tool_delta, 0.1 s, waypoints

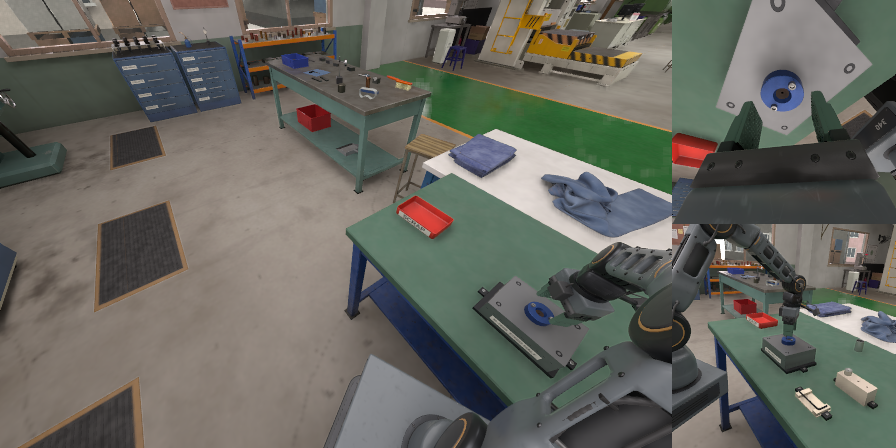R 546 553 229, -1 100 0, -18 0 -98, 62. Base. Camera 684, 0 73 68, 100 0 0

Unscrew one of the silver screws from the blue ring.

R509510509500501499460 B500500500
